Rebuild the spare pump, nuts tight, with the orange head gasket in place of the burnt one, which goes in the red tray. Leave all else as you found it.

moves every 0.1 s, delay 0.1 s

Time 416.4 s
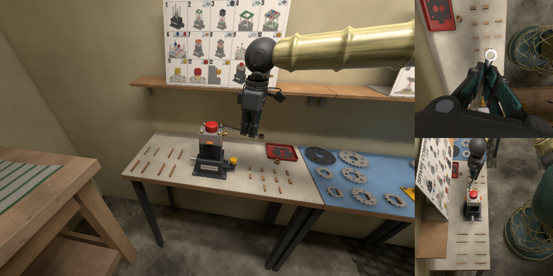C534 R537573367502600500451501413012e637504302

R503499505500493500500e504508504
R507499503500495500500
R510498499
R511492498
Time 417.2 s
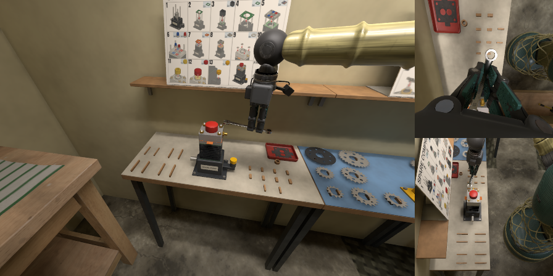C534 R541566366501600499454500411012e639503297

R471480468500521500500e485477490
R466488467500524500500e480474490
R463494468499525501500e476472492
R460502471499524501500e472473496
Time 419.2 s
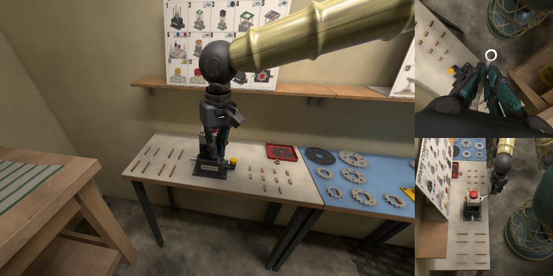C534 R507574343501600499405500468012e612481297

hold
hold
hold
R498500503
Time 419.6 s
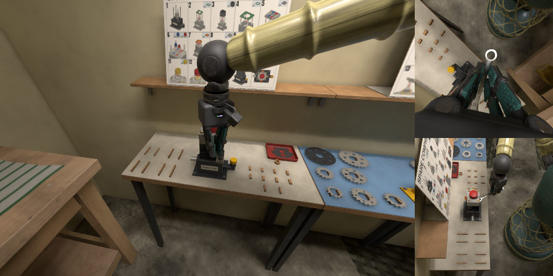C534 R506574343501600499405500468012e611481297

R496500505
R497500504
R496500501500503500500
R484499497500516501500e482490497
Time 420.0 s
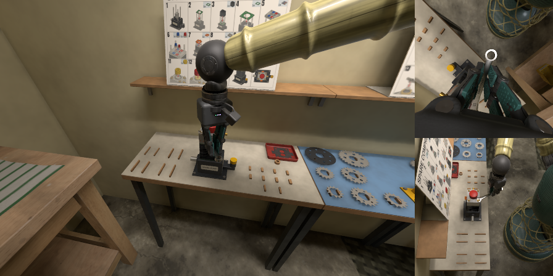C534 R505574345501600499405500468012e610481298

R471499495500530500500e465479493
R465499498501536500500e455474491
R464500502501536501500e453476490
R466500507501534502500e455481491
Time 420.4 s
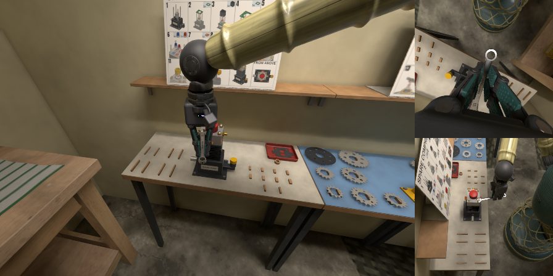C534 R494574344501600498401502512012e591471295

R468500511501533502500e456484492
R470500515501533501500e457487493
R473500518501532501500e458489494
R476500520501531501500e461492494
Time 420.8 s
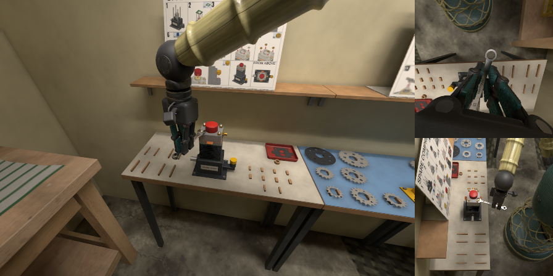C534 R481574348501600498420502560012e571465292

R479500523501530501500e462494495
R482500524502529501500e465496495
R485500526502529501500
R488500527502528501500
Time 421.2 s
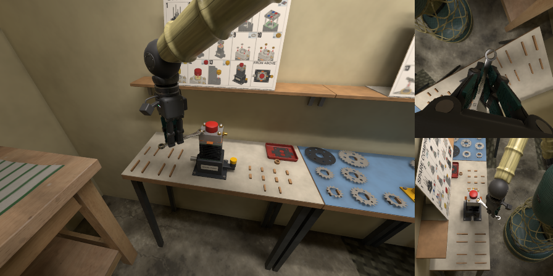C534 R473574357500600498454502589012e556463291

R491500527502527501500
R494500527502526501500e475500499
R497500527502526501500e478501500
R499500527502525500500e479502500
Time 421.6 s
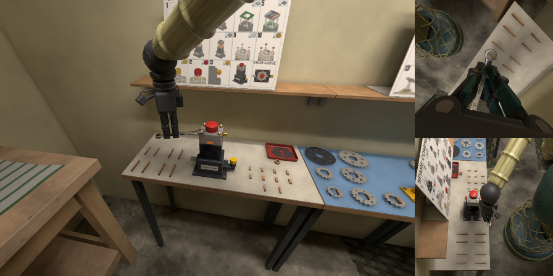C534 R470574368500600498492502600012e544463291

R501500526502524500500
R504500525502523500500
R506500524502522500500
R507500523502522500500
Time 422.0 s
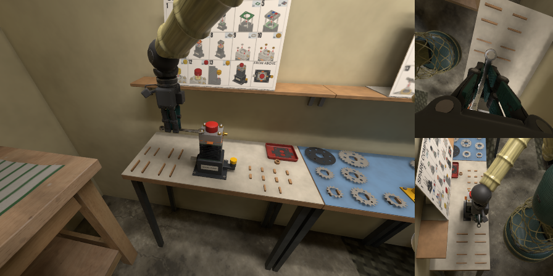C534 R470574377499600498526502596012e537465292

R508500521502520500500
R506500514502512500500
R504500508503505500500e498500499
hold
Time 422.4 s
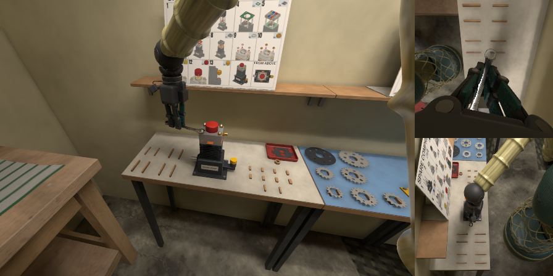C534 R472574382499600499546502589012e534465292

R503500506502502500500
hold
hold
R504500508501505500500
R506500510501508500500
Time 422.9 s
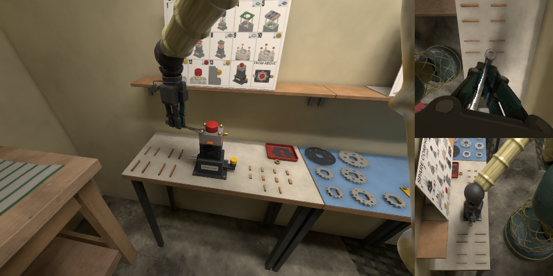C534 R472574383499600499547501588012e533466292

R505500509
hold
hold
R505500508502505500500
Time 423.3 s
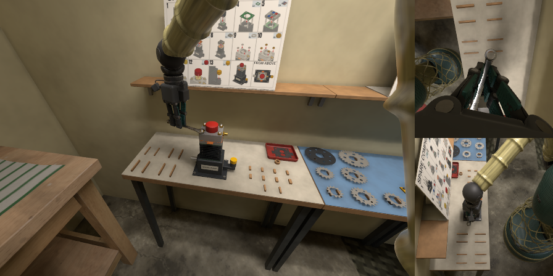C534 R473574384499600499552501586012e533466292

R507500510502508500500
hold
R504500506
hold
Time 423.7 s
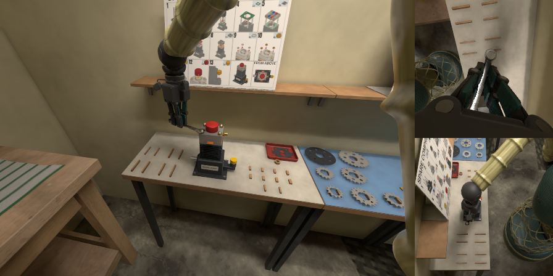C534 R474574385499600499557501582012e532466292

hold
R506500508501505499500
R507500510501508499500
R507500510502508499500
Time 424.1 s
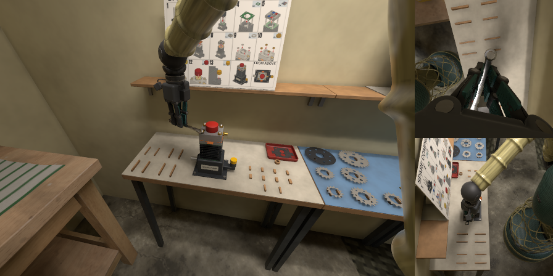C534 R474574386499600498558502581013e532466293

hold
hold
R504500506502502499500
R502500503502499499500
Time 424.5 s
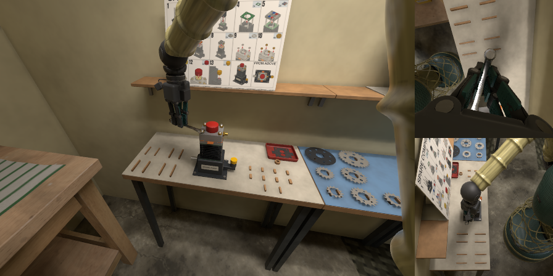C534 R474574386499600499559502581013e532466292

R501500500502497499500
R499500497502495500500e504498498
R498500495501493500500
R496500494501493500500
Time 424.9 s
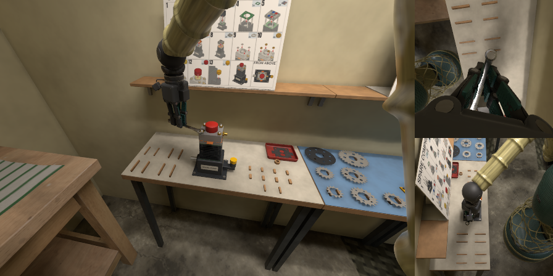C534 R473573384499600501553500585012e532465291

R491500497500495500500
R488498501
R488492503
R492484500
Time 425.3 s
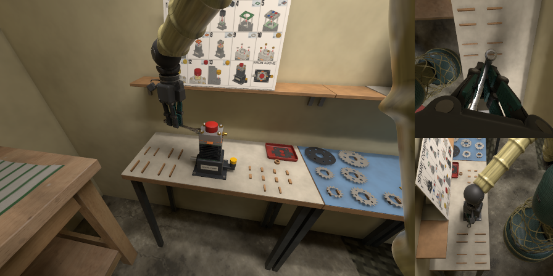C534 R469572384499600500550500587012e530466291

R503479487500499500500e508491487
R512480473500498500500e517485477
R518485462500497500500e522482469
R521493456499496499500e524483466
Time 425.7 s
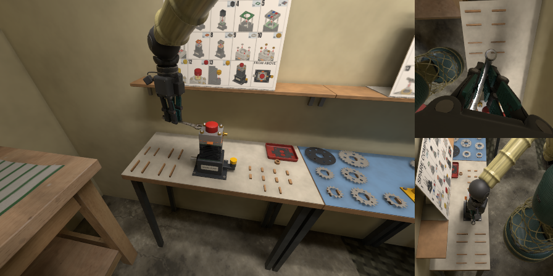C534 R472565374499600501547500588012e536460281

R528503458499495499500e527485469
R536511464499495500500e530488475
R541517472499495500500e532492483
R543522479499495499500e531495489
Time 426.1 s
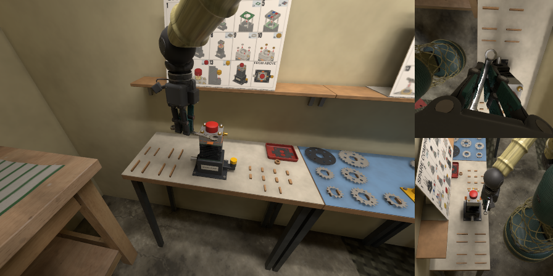C534 R487569358499600501541500591012e549455270

R544524484500495499500e529498494
R544525487500496499500e528499497
R545527490500496500500e527501500
R544528492500496500500e526502502
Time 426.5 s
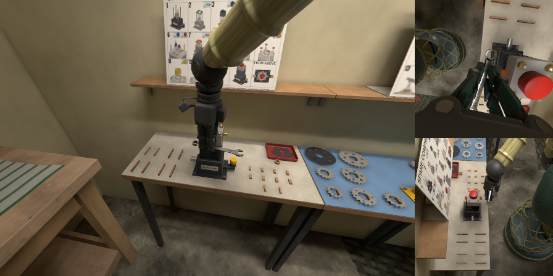C534 R506580352498600501534500594012e562454269

R544528494500496499500e525503504
R544528495500496499500e524504506
R544529495500496499500e523505506
R544528495500496499500e522506506
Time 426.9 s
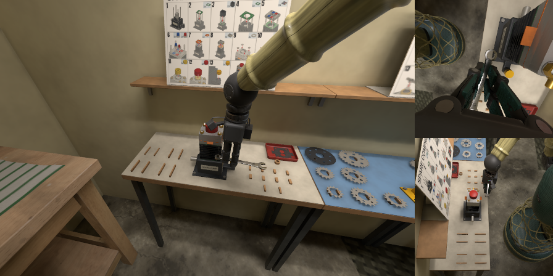C534 R526593349498600500528500596012e574456271

R544528495500496499500e522506507
R544528495500496499500e522507508
R544528496500496499500e521508508
R542528496500496499500e519508509
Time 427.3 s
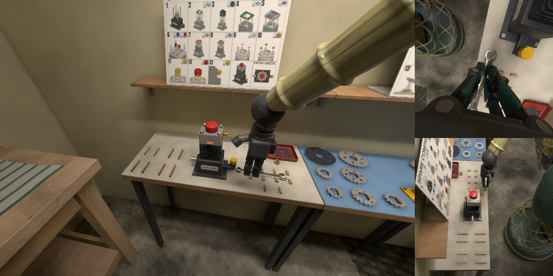C534 R545605347498600500522501598012e585460274

R534529496501497499500e513508513
R524530497501498499500e504508517
R512526499e496507519
R504521500500499499500e491506519
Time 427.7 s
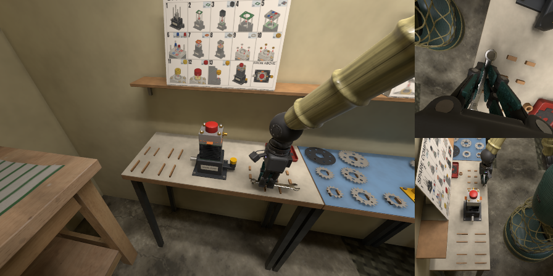C534 R556618346498600500518500598012e589463281

R500515501e491504515
R500510500e494503510
R500505500e497502504
R500503500500501500510
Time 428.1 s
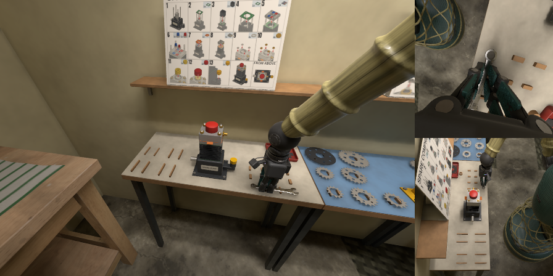C534 R556622346499600500518500598012e587465286

hold
hold
hold
hold
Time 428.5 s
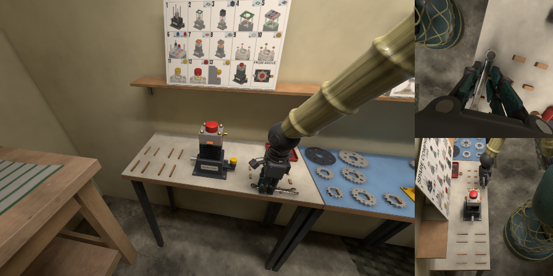C534 R556623346499600500518500598023e587465286

hold
R500489500
R500475500500500500524
R500460499e515490466
R499452499500499500540e517490460
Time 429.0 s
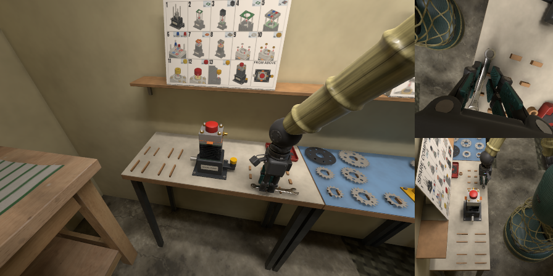C534 R556616346499600500518500598039e590462277

R499452500e515491461
R499456500e517496467
R499461500499500500511e540508476
R500468499e557520487
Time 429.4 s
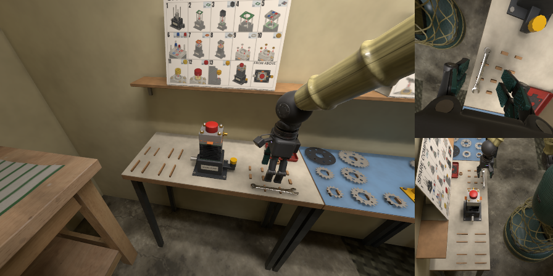C534 R556596346499600500518500598072e601461262

R502478500e548520495
R500490501e523511499
Re506503501
hold
